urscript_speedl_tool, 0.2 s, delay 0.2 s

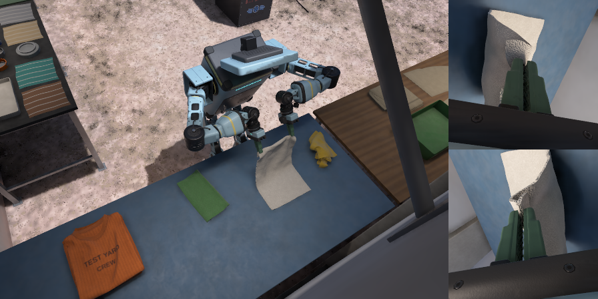R 263 1285 865, 32 80 -51, -42 61 67, 4. L 446 1284 983, 32 80 -51, 43 -60 -67, 3. Base. Camera 2323, 5 83 56, 100 -6 0

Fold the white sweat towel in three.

speedl(in_tool([0.000, 0.000, 0.000, 0.00, 0.00, 0.00]), a=5) # right
rq_move(255) # right
speedl(in_tool([-0.002, 0.000, 0.000, 0.03, 0.00, 0.00]), a=5) # left
rq_move(243) # left
set_base([0.000, 0.000, 0.00])
